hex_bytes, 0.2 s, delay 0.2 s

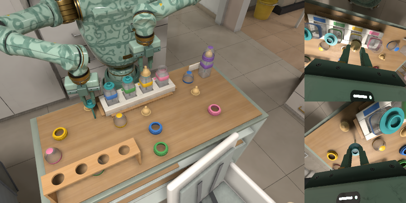R -243 602 522, 0 100 1, 98 0 21, 22. L -29 550 666, -1 100 -1, 90 1 44, 30. Base. Camera 725, 0 76 65, 100 0 0

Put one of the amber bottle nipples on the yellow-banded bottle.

8038027D4800800800D687FD7FF7CA800800800BAF800800800
